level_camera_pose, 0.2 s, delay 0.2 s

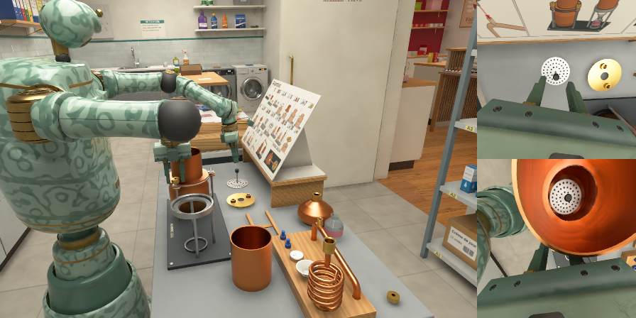R -214 411 894, -1 100 1, 97 0 24, 33. L -23 462 1195, 15 99 -1, -5 0 -100, 40. Base. Camera 582, -1 36 93, 100 3 0
R446603473499600501597500524033 L494615549515599499495500400040 B500500500

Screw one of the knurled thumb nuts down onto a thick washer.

R446603474500600500600500493017
